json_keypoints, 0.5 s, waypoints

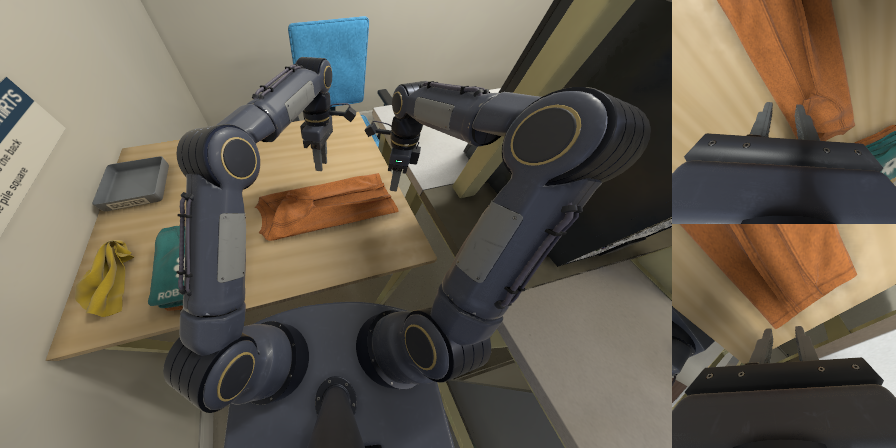R 474 -217 92, -17 -1 -99, 91 -39 -15, 32. L 552 -6 111, -21 -1 -98, -91 37 19, 32. Base. Head -5 58. Camera 42 -7 585, 53 -4 -85, -9 -100 0
{"right": {"points": [494.1, -215.4, 210.2, 449.9, -206.6, 96.0, 497.3, -226.9, 88.0]}, "left": {"points": [576.8, -4.3, 228.8, 528.1, 3.5, 116.4, 575.7, -15.6, 106.5]}, "base": [0.0, 0.0, 0.000], "head": [-0.086, 1.013]}

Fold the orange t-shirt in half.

{"right": {"points": [444.2, -231.5, 207.9, 432.4, -204.0, 88.4, 471.0, -243.4, 88.3]}, "left": {"points": [557.2, -94.4, 222.5, 540.7, -67.3, 103.5, 578.4, -107.6, 101.9]}, "base": [0.0, 0.1, 0.000]}
